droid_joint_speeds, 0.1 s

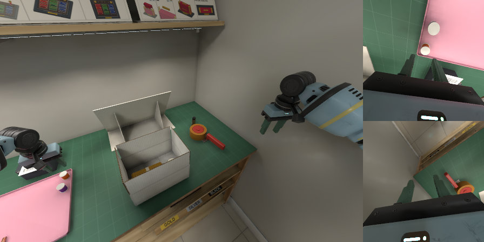R joints 86 53 -58 84 76 -104 21, 530 -400 245, 3 0 -100, -8 100 0, 50. L joints 91 65 -95 75 85 -67 40, 507 532 95, 12 5 -99, -47 88 -1, 42. Torso joints 490. Base. Camera 135 -5 626, 78 -4 -62, -6 -100 0

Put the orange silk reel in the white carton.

[0.00, 0.00, 0.00, 0.00, 0.00, 0.00, 0.00, 0.55, -0.17, -0.08, 0.00, -0.15, 0.01, 0.17, -0.10, 0.61, 0.000, 0.000, 0.000, 0.00]
